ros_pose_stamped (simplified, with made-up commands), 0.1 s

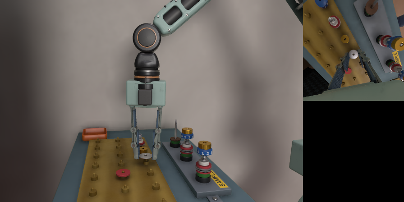R 469 -178 900, 0 0 -100, -97 25 0, 33. Base. Camera 568 377 1125, -19 -97 -17, -98 20 1
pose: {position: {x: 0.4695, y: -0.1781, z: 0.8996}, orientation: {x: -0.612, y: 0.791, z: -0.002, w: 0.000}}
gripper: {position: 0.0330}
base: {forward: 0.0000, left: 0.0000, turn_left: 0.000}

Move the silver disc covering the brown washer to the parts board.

pose: {position: {x: 0.4691, y: -0.1777, z: 0.8985}, orientation: {x: -0.612, y: 0.791, z: -0.003, w: 0.001}}
gripper: {position: 0.0007}
base: {forward: -0.0001, left: 0.0000, turn_left: 0.000}
